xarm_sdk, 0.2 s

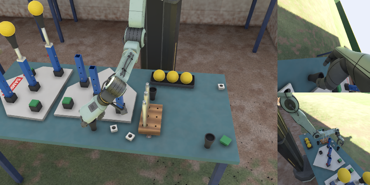R 650 38 112, -22 -34 -92, 89 -45 -4, 33, tips 19 20 149, 20 92 150, 8 52 90, -14 49 80. Base. Camera 1123 605 991, -60 -38 -71, -50 86 -3
arm.set_servo_cartesian([649.6, 38.0, 112.4, -177.3, 23.5, 64.0])
arm.set_gripper_position(243)
arm.move_thumb(19.3, 20.3, 149.0)
arm.move_index(19.6, 92.4, 149.8)
arm.move_middle(7.9, 52.4, 89.6)
arm.move_ring(-13.5, 48.6, 79.7)
base.move(0.0, 0.0, 0.0)

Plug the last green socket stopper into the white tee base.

arm.set_servo_cartesian([647.8, 100.6, 107.1, -176.3, 23.6, 75.4])
arm.set_gripper_position(244)
arm.move_thumb(19.3, 20.3, 149.1)
arm.move_index(19.5, 92.4, 150.5)
arm.move_middle(7.9, 52.9, 89.3)
arm.move_ring(-13.5, 48.7, 79.8)
